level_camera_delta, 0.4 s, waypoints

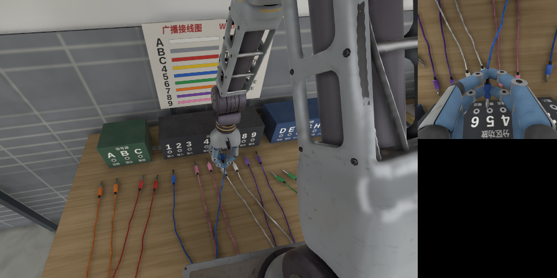R 51 541 406, 0 100 -6, -99 0 -15, 0, tips 18 -2 147, 18 7 147, -18 11 145, -18 -11 145. Base. Head -10 47. Camera 637, 0 73 68, 100 0 0

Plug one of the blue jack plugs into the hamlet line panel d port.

R648500541501498500500t500532477i500457465m500461473r500539474 B500500500
